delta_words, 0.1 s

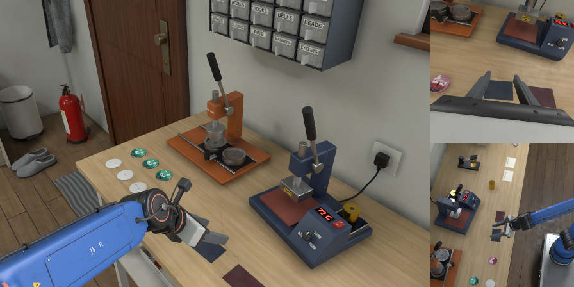R -2 730 660, 52 72 46, 67 -1 -74, 66. Camera 779, 0 56 83, 100 0 0

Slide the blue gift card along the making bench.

R left 6 down 6 near 3 tipnear 1 ccw 4 tipleft 2
